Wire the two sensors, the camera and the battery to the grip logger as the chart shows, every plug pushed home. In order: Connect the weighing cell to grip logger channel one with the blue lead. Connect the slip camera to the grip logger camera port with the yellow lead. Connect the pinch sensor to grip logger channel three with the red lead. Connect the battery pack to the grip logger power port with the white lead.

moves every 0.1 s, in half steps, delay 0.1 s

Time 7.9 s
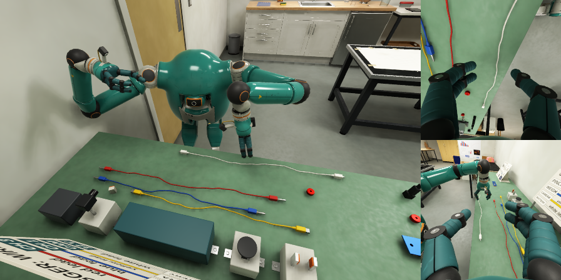C543 R430578404590525463466485407054t500458646i512529647m488529647e350630445 L530634376518598493507506600055t500542646i512470647m488470647e581598416

Rt500512500i500495500m500495500 Lt500489499i500506499m500506499
Rt500512500i500495500m500495500 Lt500488499i500505499m500505499
Rt500512500 Lt500488500i500503500m500503500
Rt500502499i500497499m500497499 Lt500498500i500502500m500502500
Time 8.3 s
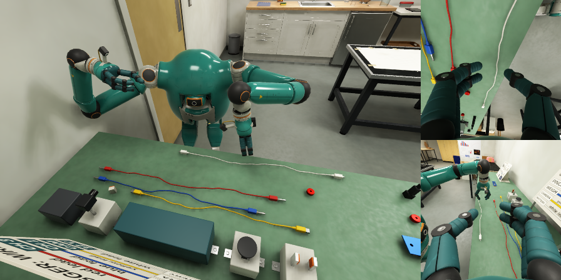C543 R430579404590525464466485407032t500472646i512522647m488522647e350630445 L530634376518598493507506600033t500528645i512478646m488478646e581598416

Rt500509498i500492498m500492498 Lt500492498i500509498m500509498
Rt500502500i500499500m500499500 Lt500497500i500501500m500501500
Rt500508498i500496499m500496499 Lt500491498i500505499m500505499
R502506496501500503500t500498501i500503501m500503501 Lt500498501i500496501m500496501
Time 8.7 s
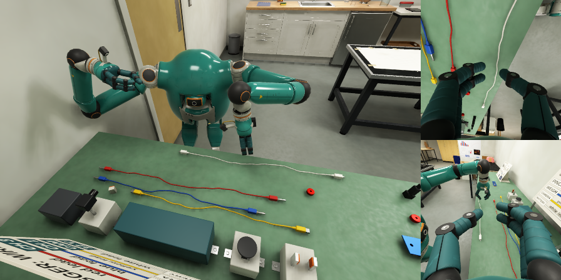C543 R430579404590525464466485407023t500478645i512518646m488518646e350630445 L530634376518598493507506600023t500522645i512482646m488482646e581598416

R502514488500500509500t500500501i500503501m500503501
R505524478500500516500
R505536469501500523500e501482489
R503550461499502531500i500501500m500501500e502480488
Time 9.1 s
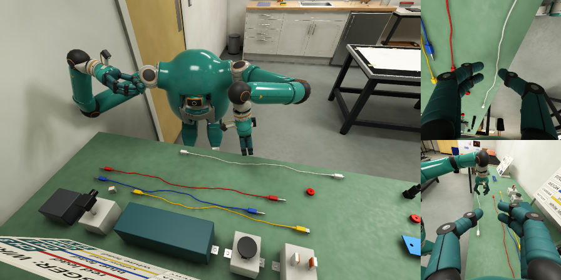C543 R431584399586536464469482407025t500478645i512520647m488520647e350627444 L530634376518598493507506600026t500522646i512479646m488479646e581598416

R499560456500502538500e502474488
R493568453501500544500
R484576450502500547500
R470584450504500552500
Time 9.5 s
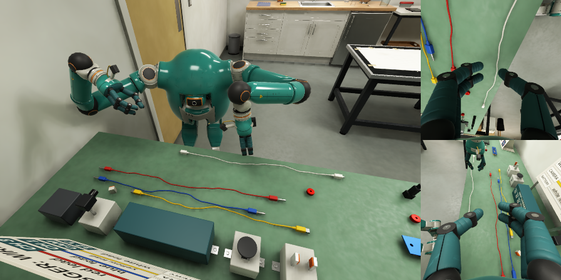C543 R429600389571561464476473407026t500478645i512521647m488521647e351621441 L530634376518598493507506600026t500522646i512479646m488479646e581598416

R457584457506498556500
R444582461508498557500e497456496
R432578466510498558500e496458500
R421570474513498557500e498462499
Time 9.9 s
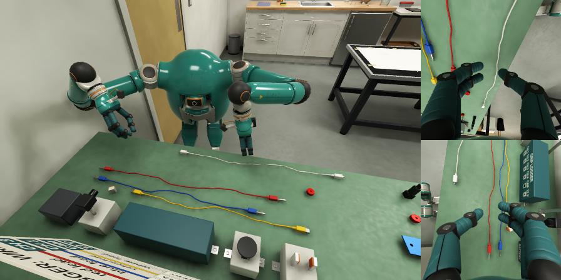C543 R416619380539587470490472405026t500478645i512521647m488521647e351612440 L530635376518598493507506600026t500522646i512479646m488479646e581598416

R416562482515500553500e500464500
R412552491516500550500e498466504
R415540498517500545500e497470505
R421530503516500538500e498478504
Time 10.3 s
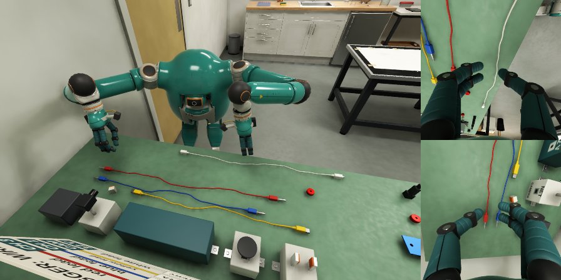C543 R397631378504598482500482402026t500478645i512521647m488521647e350605440 L530635376518598493507506600026t500522646i512479646m488479646e581598416

R429522505514500533500e497482505
R442516507514502525500e502482501
R458508507510502519500e502484501
R473506504507500513500
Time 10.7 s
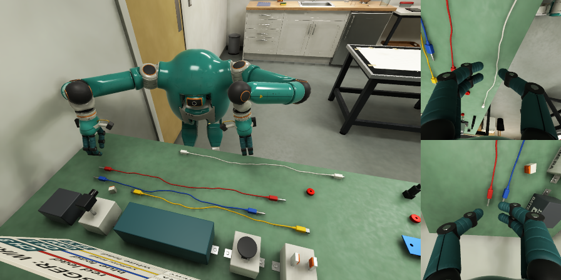C543 R383634380485598492501492400026t500478645i512521647m488521647e350601441 L530634376518598492507507600026t500522646i512479646m488479646e582597417

R487506502503500506500
hold
hold
hold
B503502498
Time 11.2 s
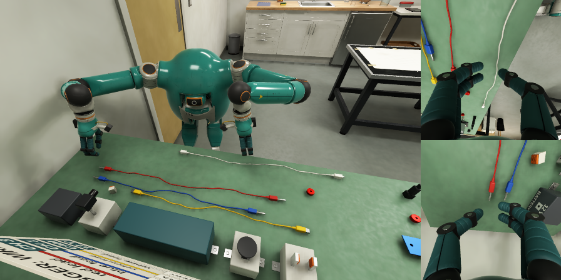C543 R381635380482598494502494400026t500478645i512521647m488521647e350601441 L530634376518598493507506600026t500522646i512479646m488479646e582598417

B510507493
B521514486
B531520480
B539526475
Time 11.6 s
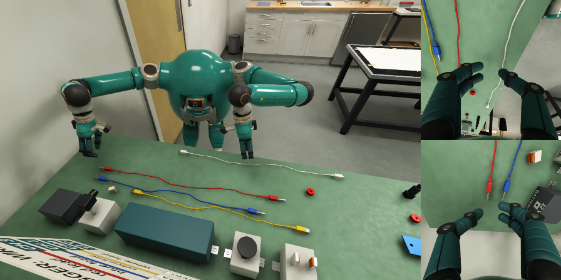C543 R382634376482598494498493400026t500478645i512521647m488521647e353601438 L530634367518598492511506599026t500522646i512479646m488479646e583598404

B545529472
B548531469
B549532468
B547531469
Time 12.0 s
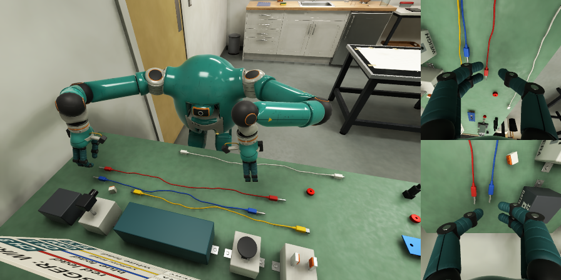C543 R383635364481598496489494401026t500478645i512521647m488521647e359601428 L529634341517598491520506598026t500522646i512479646m488479646e586598374

B544528472
B538525476
B530520480
B520514486
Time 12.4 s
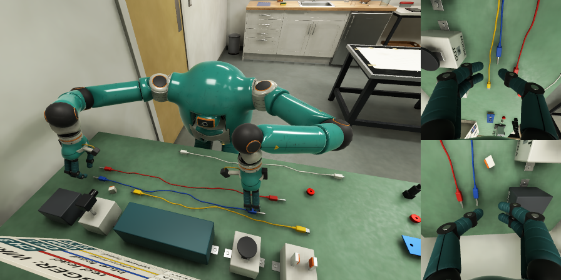C543 R383635353481598498481494402026t500478645i512521647m488521647e364601420 L527635319516598490527506596026t500522646i512479646m488479646e586598348

B510507493
hold
hold
hold
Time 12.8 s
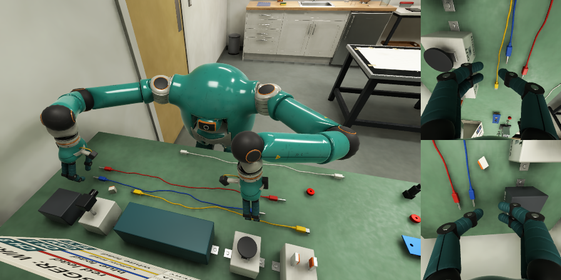C543 R382634353481598498480494402026t500478645i512521647m488521647e365601419 L526634316516598489528506596026t500522646i512479646m488479646e586598344

hold
hold
hold
hold
R506512523 L502512522
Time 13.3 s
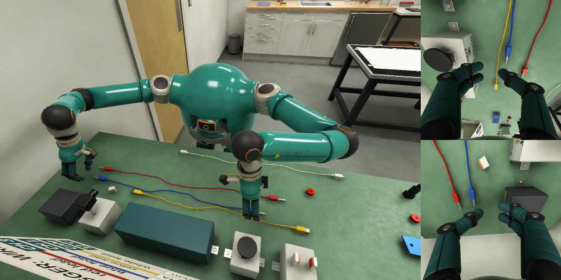C543 R382635352481598498480494402026t500478645i512521647m488521647e365601419 L526634316516598489528506596026t500522646i512479646m488479646e586598344

R510528544500502500500e486482547 L503530540e522488510
R513552552e485478558 L506552548500502500500e530476516
R510570549e488492552 L508568545e526490514
R506582531e492504536 L504580527e516512509
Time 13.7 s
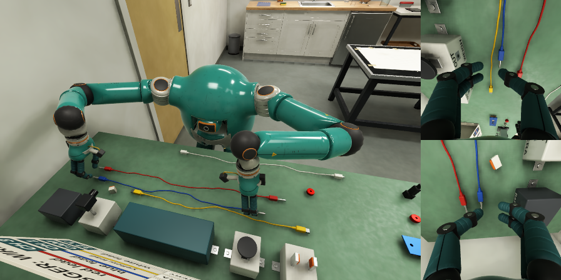C543 R385643361480598498479493402026t500478645i512521647m488521647e362598430 L527643325516598489529506595026t500522646i512479646m488479646e591595347

R502586513 L501586512
R501568503 L499568502
R500548500 L499548502
R502524501 L501524503
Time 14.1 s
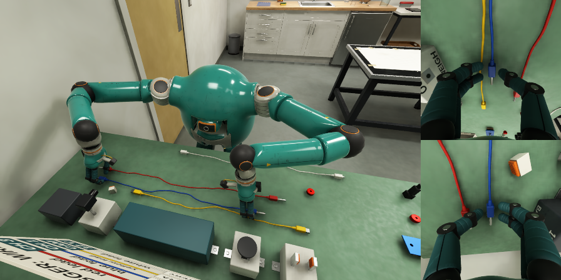C543 R385659364481598498479494402026t500478645i512521647m488521647e361602432 L527659327516598489529506596026t500522646i512479646m488479646e592601347

hold
Lt500501500
Lt500502500
Rt500502501i500496500m500496500 Lt500497500i500503501m500504500
Rt500503501i500495500m500495500 Lm500505500
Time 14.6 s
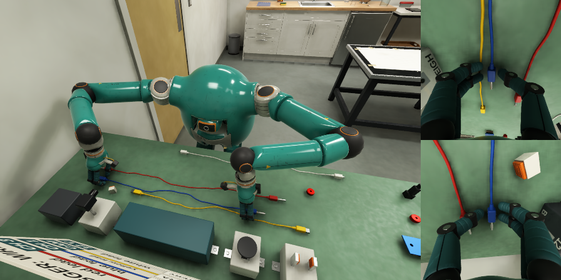C543 R385660365481598498479494402024t500479645i512521647m488521647e361602432 L528660327515598488529507596025t500521645i512479646m488479647e592601347

Rt500503501i500495500m500495500 Lt500496500i500498501m500505500
Rt500504500i500495500m500495500 Lt500496500m500505500
Rt500505500i500495500m500495500 Lt500496500m500505500
Rt500505500i500495500m500495500 Lt500496500m500505500
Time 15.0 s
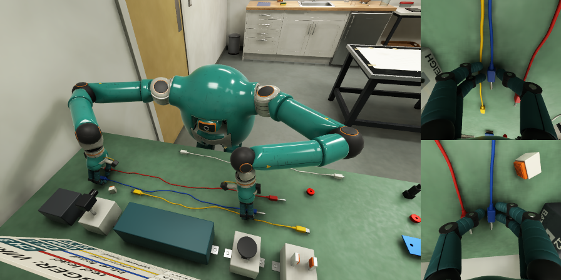C543 R385660365481598498479494402016t500482645i512515647m488515647e361602432 L528660327515598488529507596018t500517645i512478646m488485647e592601347

Rt500505500i500495500m500495500 Lt500496500i500498501m500505500
R499508497t500499500i500495500m500499500 Lt500495498i500503500m500504498
Rt500499500i500495500 Lt500485494i500511498m500512495
Rt500506498i500497499m500495498 Lt500477488i500519495m500519491
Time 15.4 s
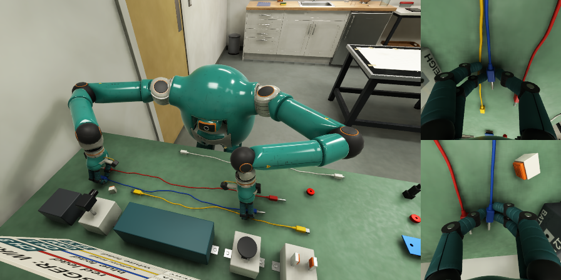C543 R385660365481598498479494402011t500483646i512510647m488512647e361602432 L528660327515598488529507596014t500514645i512478645m488487647e592601347

Rt500517494i500491496m500487495 Lt500477487i500519494m500521490
Rt500526488i500484492m500481491 Lt500479488m500522490
R500506500t500526486i500481490m500479490 L501506503
R500498500 L499498502
